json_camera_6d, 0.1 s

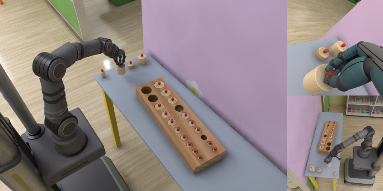R -124 -170 1277, 4 67 74, 53 -64 56, 6, tips 13 29 104, 20 47 106, 5 48 105. Base. Camera 939, -4 -68 -74
{"arm": {"position": [-0.124, -0.170, 1.277], "rotation": [-0.850, -0.366, 0.379, 0.525, -0.643, 0.557], "gripper": 0.006, "thumb": [0.013, 0.029, 0.104], "index": [0.020, 0.047, 0.106], "middle": [0.005, 0.048, 0.105]}, "base": [0.000, 0.000, 0.000]}

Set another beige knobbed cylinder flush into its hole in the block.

{"arm": {"position": [-0.078, -0.139, 1.228], "rotation": [-0.779, -0.441, 0.445, 0.625, -0.594, 0.506], "gripper": 0.000, "thumb": [0.014, 0.036, 0.103], "index": [0.020, 0.044, 0.105], "middle": [0.005, 0.045, 0.104]}, "base": [0.000, 0.000, 0.000]}
